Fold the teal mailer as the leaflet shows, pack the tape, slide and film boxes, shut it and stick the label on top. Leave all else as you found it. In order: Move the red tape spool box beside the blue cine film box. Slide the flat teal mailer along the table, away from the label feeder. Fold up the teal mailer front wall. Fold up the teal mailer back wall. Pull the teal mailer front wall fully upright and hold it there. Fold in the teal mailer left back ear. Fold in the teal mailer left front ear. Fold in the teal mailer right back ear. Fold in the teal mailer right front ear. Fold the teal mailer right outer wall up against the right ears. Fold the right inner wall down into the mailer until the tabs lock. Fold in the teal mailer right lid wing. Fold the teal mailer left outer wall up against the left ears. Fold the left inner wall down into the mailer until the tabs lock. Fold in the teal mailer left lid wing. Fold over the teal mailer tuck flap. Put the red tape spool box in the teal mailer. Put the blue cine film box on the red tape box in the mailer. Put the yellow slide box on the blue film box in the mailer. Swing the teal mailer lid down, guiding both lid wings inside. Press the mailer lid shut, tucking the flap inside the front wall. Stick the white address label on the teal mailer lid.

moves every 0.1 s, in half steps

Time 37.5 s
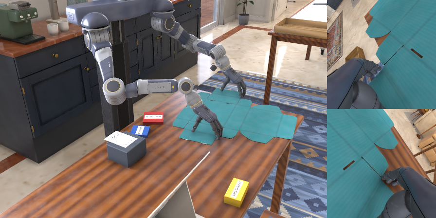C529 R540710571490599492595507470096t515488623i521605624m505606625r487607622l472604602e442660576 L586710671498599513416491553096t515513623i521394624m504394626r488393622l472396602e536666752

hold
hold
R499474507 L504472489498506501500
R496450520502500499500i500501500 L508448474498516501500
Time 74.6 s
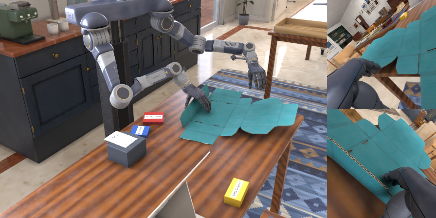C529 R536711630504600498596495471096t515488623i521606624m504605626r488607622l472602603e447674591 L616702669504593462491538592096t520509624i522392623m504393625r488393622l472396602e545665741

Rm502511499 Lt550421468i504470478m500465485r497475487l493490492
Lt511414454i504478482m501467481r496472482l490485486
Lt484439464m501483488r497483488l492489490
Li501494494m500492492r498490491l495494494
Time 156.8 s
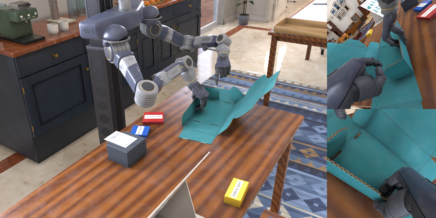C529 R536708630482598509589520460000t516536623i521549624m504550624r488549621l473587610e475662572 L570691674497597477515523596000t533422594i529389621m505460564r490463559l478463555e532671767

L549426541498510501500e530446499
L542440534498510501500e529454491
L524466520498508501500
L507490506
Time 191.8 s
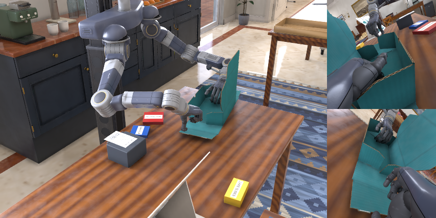C529 R522700572512599507567487573036t515512612i515582613m506543574r491540566l479539559e432670567 L558713648469589467521540589000t560407584i523442616m505443619r488446614l469444603e534681745

R442476577483532506500e410506523
R431474590493516503500e420506527
R433480599e437512531
R452496603e459518530
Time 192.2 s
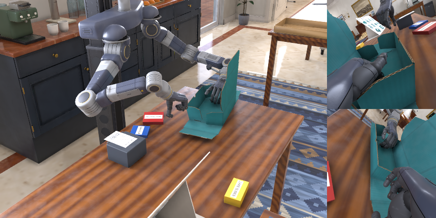C529 R508695591511599500575492566036t515512612i515582613m506543574r491540566l479539559e415672573 L558713648469589467521540589000t560407584i523442616m505442619r488446614l469444603e534681745

R483516602e488522521
R513534593e516524510
R535538568
R548524529
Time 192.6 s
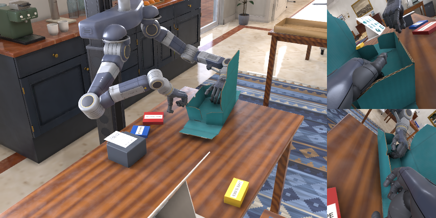C529 R510700607510599500575492566036t515512612i515582613m506543574r491540566l479539559e416677576 L558713648469589467521540589000t560407584i523442616m505442619r488446614l469444603e534680745

R546512499 L494528501
R538506487 L496518500503500503500
R524502489 L498510501501502502500
R511502495 L499506503500508500500
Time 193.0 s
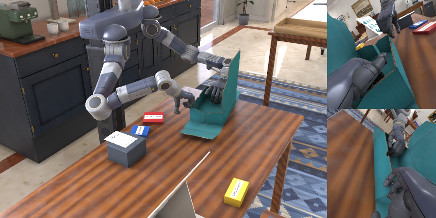C529 R518701606510599501574492566036t515512612i515582613m506543574r491540566l479539559e424677573 L559712648469589467522540589000t560407584i523442616m505441621r488445616l469444603e534681746

L498504505500512500500
Rm500501500 L498504510501514502500
L497504512501516502500
L497508512500516500500
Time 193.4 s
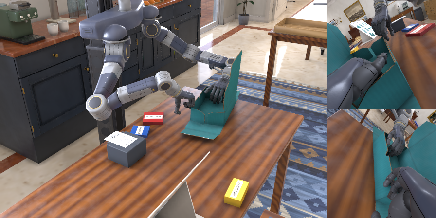C529 R518701606510599501574492566036t515511612i515582613m506544574r491540566l479539559e424677573 L558712650466589470531540586000t560407584i523442616m505439623r488444617l469444603e536679743

Ri499501500 L497512508500512500500
L498522505
L495530504
L495538504
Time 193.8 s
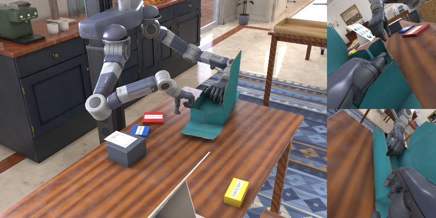C529 R518701606510599501574492566037t515511612i515582613m506544574r491540566l479539559e424677573 L558712650466589470535541584000t560407584i523442616m505437622r488443616l469444603e536678742

L495542504
L495542504
R491502500m500499500
R470500496
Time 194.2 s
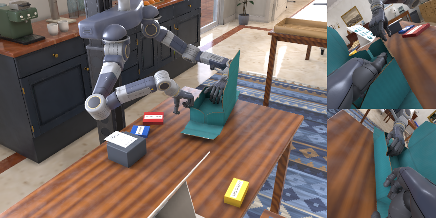C529 R516701606510599501574492566037t515511612i515582613m506544574r491540566l479539559e423677573 L558713651467589468535543583000t560407584i523442616m506437621r488443616l469444603e536679742

R454496481
R452490458e450488510
R461486432e457478502
R469484413e472476495
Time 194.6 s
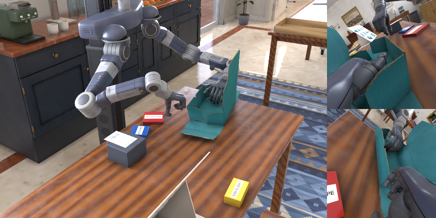C529 R507698595511599501574492566036t515511612i515582613m506543574r491540566l479539559e413676576 L558713651467589468535543583000t560407584i523442616m506436621r488443616l469444603e536679742

R487484403504496498500e494476487
R515486403513488494500
R542490409520480491500
R566494417525476487500
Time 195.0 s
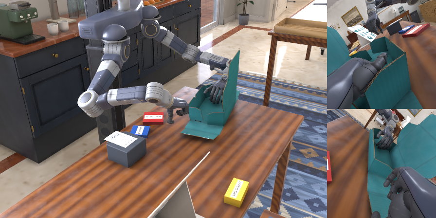C529 R511695575516598513566480572036t515511612i515582613m506543574r491540566l479539559e418672572 L558713651467589468535543583000t560407584i523442616m506437621r488443615l469444603e536679742

R574496431526476484500
R567500443523478487500e595474468
R548502461516484491500e572474479
R522502481506494495500
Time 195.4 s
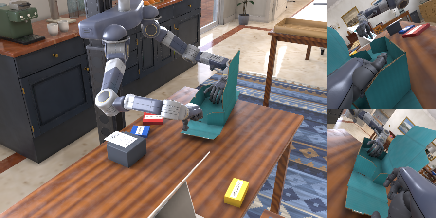C529 R524694565521593531552463577036t515511612i515582613m506543574r491540566l479539559e437668565 L558713651467589468535543583000t560407584i523442616m506437621r488443615l469444603e536679742

hold
hold
R502504499500500500500
hold
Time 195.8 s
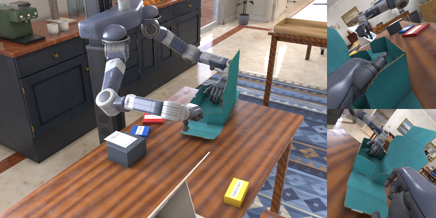C529 R524694565521593531552462576036t515511612i515582613m506543574r491540566l479539559e438668565 L558713651467589468535543583000t560407584i523442616m506437621r488443615l469444603e536679742

hold
R486500526492508506500 L496526502506498508500
R467496554485516511500 L498514501504492514500e499502503
R456492577482522513500 L497504499502488514500e495504509
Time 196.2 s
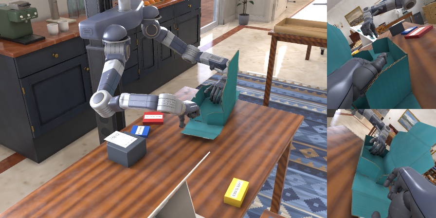C529 R519693572519596522560471575036t515511612i515582613m506543574r491540566l479539559e431670567 L558712650465587466530545584000t560407584i523442616m506438623r488443616l469444603e535680743

R449490587477524513500e414506524 L500498496499486512500
R446490595477524513500 L502498490499478507500
R451494599478524514500 L503500488500472504500
R470508599483518512500 L502502486499470503500
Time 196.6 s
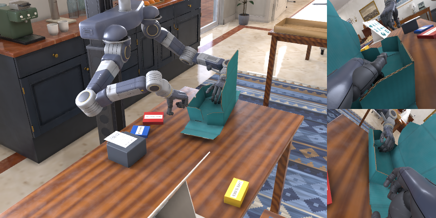C529 R509692591511599503575490565036t515511612i515582613m506543574r491540566l479539559e415671572 L559712648468586460513546588000t560407584i523442616m505440623r488443617l469444603e532683746

R490524594490510507500e494502505 L504502485498468501500
R506536587 L507502486500468500500
R518540579500502500500 L507502486500468500500e480512520
R532534560 L507502486500468500500e482510519
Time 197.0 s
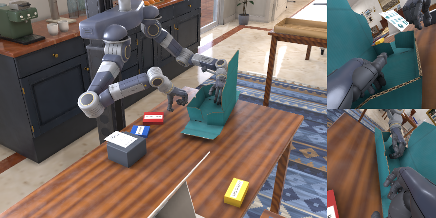C529 R511699609509600500577493563036t515511612i515582613m506543574r491540566l479539559e416674574 L561712644478586453492546588000t560407584i523442616m505440623r488443617l469444603e526687751

R540524539 L508502488500468500500e482510515
R526514519 L508504490501470502500e486508513
R510506507 L508504490503472501500
Ri501500500 L506506495506478495500
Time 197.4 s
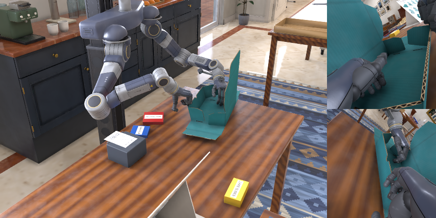C529 R516701612509600500577493563036t515511612i515582613m506543574r491540566l479539559e422676572 L564712641489587451473544585000t560407584i523442616m505440623r488443617l469444603e523689753

R500502500 L504510500511488491500
R507502497 L502518504508494494500
R516502493 L502526504
R522504490i499500500 L500526504502500499500
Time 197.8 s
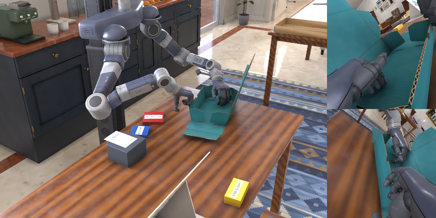C529 R518701611509600500577493563036t515511612i516582613m506543574r491540566l479539559e424676572 L564712641495589454471543585000t560407584i523442616m506438622r488443616l469444603e524688754

R524504489 L502526504
R517502494 L502528504504506498500
R506502499 L501530506500510496500
L501532506499512492500
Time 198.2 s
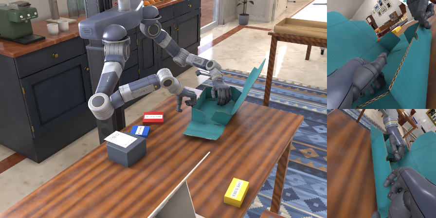C529 R521701610509600500577493563036t515511612i515582613m506543574r491540566l479539559e427675571 L564713642497588453476545586000t560407584i523442616m506438622r488443616l469444603e522689754

L501534506499514492500
L501536506499514494500
L500536504499512494500e498502495
L502536504503508497500e503500497
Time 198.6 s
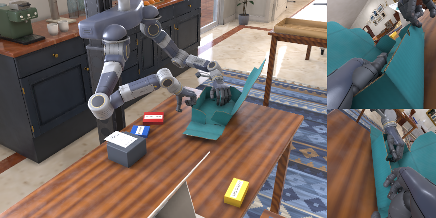C529 R521701610509600500577493563036t515511612i515582613m506543574r491540566l479539559e427675571 L564713642500586448488551585000t560407584i523442616m506436622r488443616l469444603e520691754

R500504500 L501534502
R489502500
R479502503
R474502505
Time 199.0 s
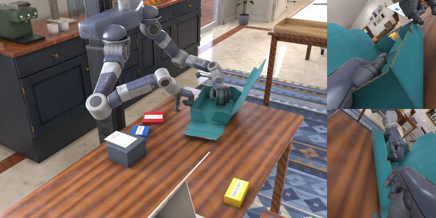C529 R518701610509600500577493563036t515511612i515582613m506543574r491540566l479539559e425676572 L564713643501586448489551585000t560407584i523442616m506435622r488443616l469444603e520691754

R474502505
R484502503
hold
hold
hold
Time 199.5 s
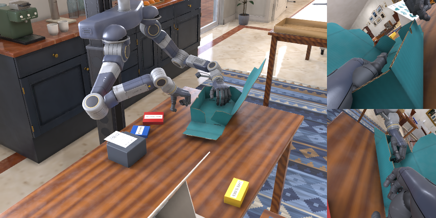C529 R514701611510600500577493563036t515511612i515582613m506543574r491540566l479539559e421676573 L564713643501586448489551585000t560407584i523442616m506435622r488443616l469444603e520691754

R499478507500520504500
R499456513500540509500e520472476
R514456522500552511500e549472467
R533470529502558510500e587476469
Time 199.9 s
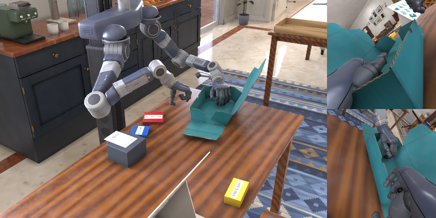C529 R514695613505600498588496547036t515511612i515582613m506543574r491540566l479539559e426673569 L564713643501586449489551585000t560407584i523442616m506435622r488443616l469444603e520691754

R547484536503562512500
R557492538503564512500
R559496539502566510500
R559496539502564510500
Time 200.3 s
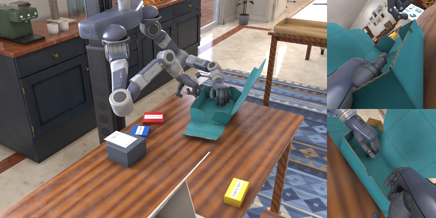C529 R525691622495600500600505496036t515511612i515582613m506543574r491540566l479539559e454669567 L564713643501586449489551585000t560407584i523442616m506435622r488443616l469444603e520691754

R551496536502556510500
R541496528503546507500e596480533
R524500515502528504500e555484519
hold
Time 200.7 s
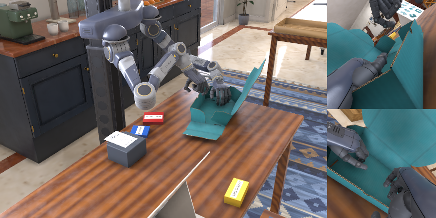C529 R533689628490599504593510464036t515511612i515582613m506543574r491540566l479539559e475666573 L564714643500586448489551585000t560407584i523442616m506435622r488443616l469444603e520691754

hold
hold
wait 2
Rt500499501i500501502m500500501
Rt501495506i501506507m499501511r500499505l500500501
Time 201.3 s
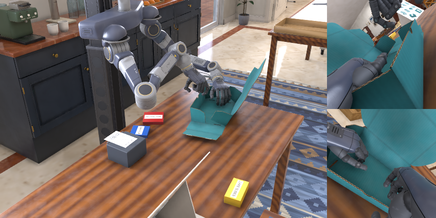C529 R533689628490599504592510463037t515511612i515583614m506543574r491540566l479539559e475665573 L564713643501586448489551585000t560407584i523442616m506435622r488443616l469444603e521691754

Rt502488510i503515511m498511532r499502527l502497512
Rt499482509i504519508m498540546r496527550l499510538
Rt497483504i505514502m499559535r496557547l493542546
Rt499490501i504506500m500549515r497555525l491562528
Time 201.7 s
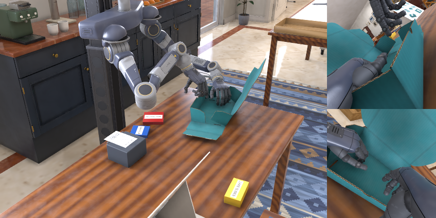C529 R533689628490599504593510463085t515492623i519604624m504581624r487566618l477551600e475665573 L564713643501586448489551585000t560407584i523442616m506435622r488443616l469444603e521691754

Rm500522501r501534504l495549504
Rt501499500m500508500r501518498l499524494
Rl500510496
hold
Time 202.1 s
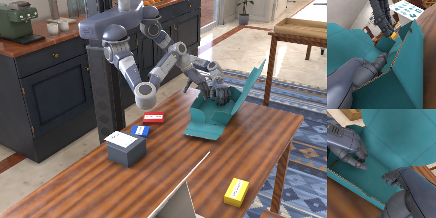C529 R533689628490599504593510463096t515488623i521606624m504606626r487605622l472602604e475666573 L564713643501586448489551585000t560407584i523442616m506435622r488443616l469444603e521691754

R503516501501500502500t500504501i500495501m500496500r500496500l500499501
R506540499502500505500m500495500l500496502
R508556499504500509500t500506501i500493501r500496500l500496502
R508558499504500509500t500506500i500495500m500496500r500496500l500498501
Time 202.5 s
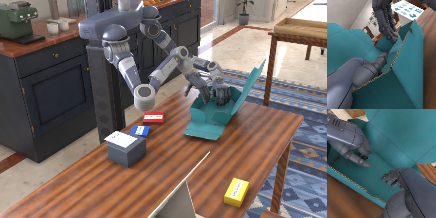C529 R534696628486599505592515464093t515493624i521599626m504602626r487602622l472599605e474669574 L564713643501586448489551585000t560407584i523442616m506435622r488443616l469444603e521691754

R508558499503500507500t500505500i500495500m500496500r500496500e489516505
R508560499503500507500t499505500i500496500m500496500r500496500l500499501e489514505
R505548498502500505500t499506500i500496500m500496500r500496500
R502524499i500496500m500496500r500496500l500497501
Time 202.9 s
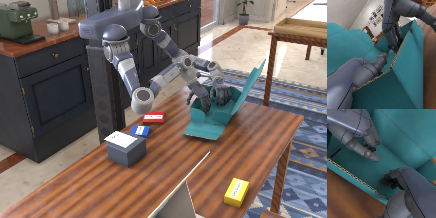C529 R535707628481598508591521464080t515500624i521593626m504597626r487596622l472597606e471673576 L564713643501586448489551585000t560407584i523442616m506435622r488443616l469444603e520691754

Rt500505500i500496500m500495500r500496500l500495502
R500504500t500505500i500496500m500495500r500496500l500495502
Rt500505500i500496500m500495500r500496500l500494501
Rt500505500i500496500m500495500r500496500l500495500
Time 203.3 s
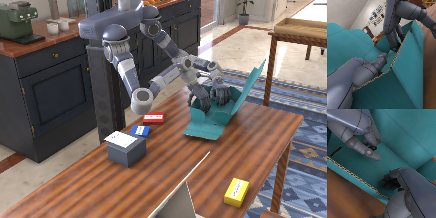C529 R535708628481598508591520464068t515506624i521588626m504591625r487591622l473588609e471673576 L564713643501586448489551585000t560407584i523442616m506435622r488443616l469444603e520691754

Rt500504500i500496500m500495500r500495500l500498500
Rt500504500i500496500m500495500r500495500l499501499
Rt500504500i500495500m500495500r500495500l499503498
Rt500504500i500495500m500495500r500495500l499503498
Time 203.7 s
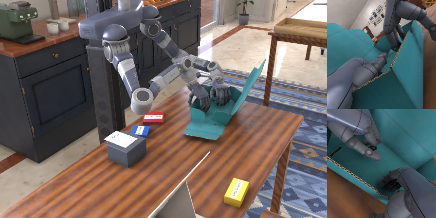C529 R535708628481598508591520464057t515511624i521582626m504584625r487585622l473582611e471673576 L564713643501586448489551585000t560407584i523442616m506435622r488443616l469444603e520691754

Rt500504500i500495500m500495500r500495500l499507498
Rt500504500i500495500m500495500r500495500l499508498
Rt500504500i500495500m500495500r500495500
Rt500504500i500495500m500495500r500495500
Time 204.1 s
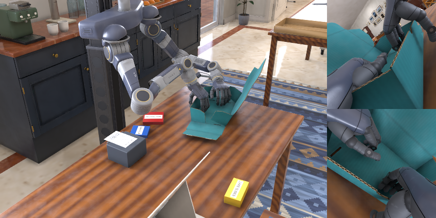C529 R535708628481598508591520464046t515516624i521576626m504578626r487579622l472589609e471673576 L564713643501586448489551585000t560407584i523442616m506435622r488443616l469444603e520691754

Rt500504500i500494500m500495500r500495500
Rt500504500i500494500m500495500r500495500
Rt500504500i500494500m500495500r500495500
Rt500503500i500494500m500495500r500495500
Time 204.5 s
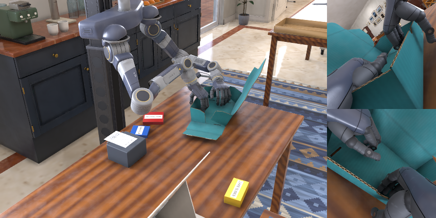C529 R535708628481598508591520464034t515521624i521568626m504571626r488572622l472590609e471673576 L564713643501586448489551585000t560407584i523442616m506435622r488443616l469444603e520691754

Rt500504500i500494500m500495500r500495500
Rt500504500i500494500m500495500r500495500
Rt500504500i500494500m500495500r500494500
Rt500504500i500494500m500495500r500494500
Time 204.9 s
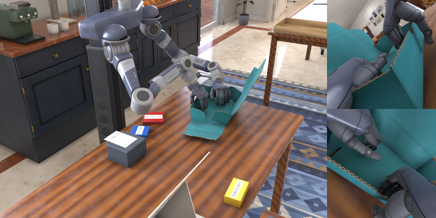C529 R535708628481598508591520464022t515526624i521561626m504565626r488565622l472590609e471673576 L564713643501586448489551585000t560407584i523442616m506435622r488443616l469444603e520691754

Rt500504500i500494500m500494500r500494500
Rt500504500i500494500m500494500r500494500
Rt500504500i500498500m500494500r500494500
Rt500504500i500499499m500494500r500494500
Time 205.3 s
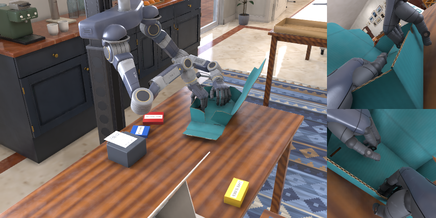C529 R535708628481598508591520464011t515530624i521556626m504558626r488558622l472590609e471673576 L564713643501586448489551585000t560407584i523442616m506435622r488443616l469444603e520691754

Rt500504500m500494500r500494500
Rt500504500m500499499r500495500
Rt500504500r500499499
Rt500505500
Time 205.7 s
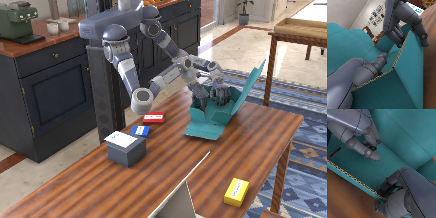C529 R535708628481598508591520464005t515535624i521556625m504556626r487553622l472590609e471673576 L564713643500586449489551585000t560407584i523442616m506435622r488443616l469444603e520691754

Rt500505500
Rt500504498i500496499m500498499r500498499
Rt501514494i499490496m500494497r500497499
Rt503524489i499484493m500491496r501495498l501499500
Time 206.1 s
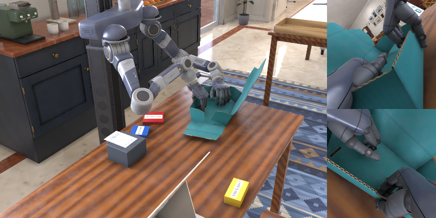C529 R535708628481598508591520464000t515540623i521554625m504555625r487554622l472590609e470673576 L564713643500586449489551585000t560407584i523442616m506435622r488443616l469444603e520691754

Rt503525488i499484493m500491496r501495498
R502506499r501495498l501499500
R502512499t503525488l500498501
R502514499
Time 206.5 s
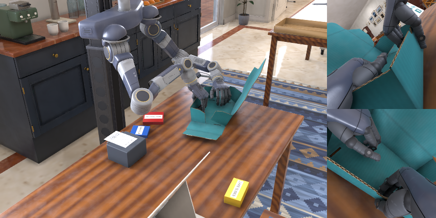C529 R536708627482598508591520464000t515540623i521553625m503554624r488553621l472588609e470673576 L564714643501586449489551585000t560407584i523442616m506435622r488443616l469444603e520691754

R500514500
Rl501501500
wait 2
L500514500504502505500
L500494500503502503500
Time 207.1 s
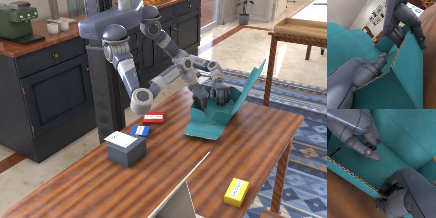C529 R536708627482598508591520464000t515540623i521552624m504553624r488552621l473588610e470673576 L564713643500586449489551585000t560407584i523442616m506436623r488443617l469444603e521691754

L504478498500504500500
L510466502497508499500
L521476508500520500500
L533492514500532500500
